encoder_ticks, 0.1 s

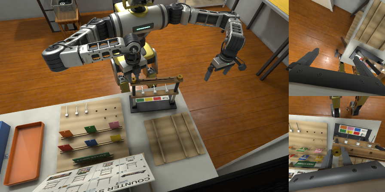R joints 105 45 -86 126 107 -96 -106, 326 -139 275, 0 0 -100, -13 99 0, 27. L joints 90 57 -77 101 -87 103 -136, 444 278 253, 0 0 -100, 0 -100 0, 110. Torso joints 437. Base. Camera 824 -310 898, -51 24 -83, 39 92 3
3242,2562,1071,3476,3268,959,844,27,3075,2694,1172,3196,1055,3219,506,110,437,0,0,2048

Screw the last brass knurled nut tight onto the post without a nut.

3247,2562,1063,3477,3269,964,968,0,3076,2694,1172,3195,1055,3219,506,110,437,0,0,2048
